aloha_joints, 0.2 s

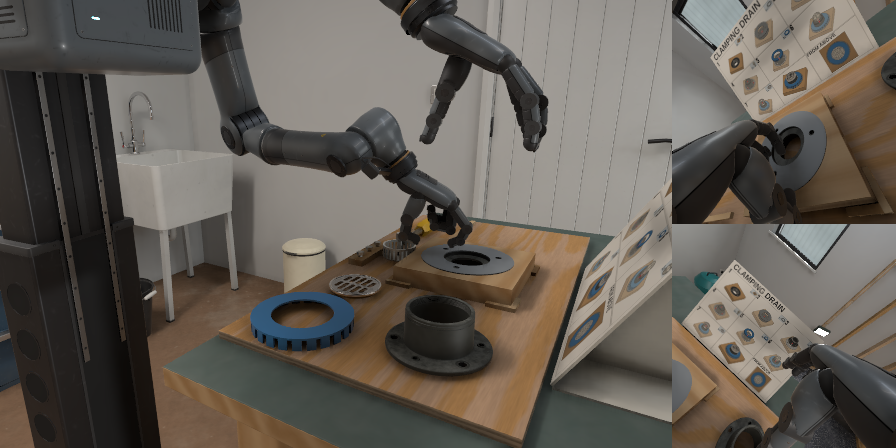R joints 84 36 -77 84 -125 70 -108, 607 37 271, 0 0 -100, 100 0 0, 96, tips 17 -13 122, 29 106 123, 6 107 125, -18 107 121. L joints -4 20 -24 104 -13 -65 44, 516 242 62, 1 9 -100, -97 -22 -3, 29, tips 17 -15 108, 27 -77 109, 6 -44 69, -13 -41 61. Torso joints 858. Base. Camera 690 -535 319, -41 87 -27, 91 42 0
[-0.071, 0.357, -0.426, 1.812, -0.220, -1.132, 0.766, 0.30, 0.017, -0.015, 0.108, 0.027, -0.077, 0.109, 0.006, -0.044, 0.069, -0.013, -0.041, 0.061, 1.460, 0.635, -1.351, 1.465, -2.175, 1.219, -1.888, 1.00, 0.017, -0.013, 0.122, 0.029, 0.106, 0.123, 0.006, 0.107, 0.125, -0.018, 0.107, 0.121, 0.858, 0.000, 0.000, 0.000]

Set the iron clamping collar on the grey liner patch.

[-0.068, 0.363, -0.412, 1.871, -0.199, -1.187, 0.741, 0.31, 0.017, -0.014, 0.108, 0.027, -0.078, 0.109, 0.006, -0.044, 0.074, -0.013, -0.040, 0.066, 1.460, 0.635, -1.351, 1.464, -2.175, 1.219, -1.888, 1.00, 0.017, -0.013, 0.122, 0.029, 0.106, 0.124, 0.006, 0.107, 0.125, -0.018, 0.107, 0.121, 0.858, 0.000, 0.000, 0.000]
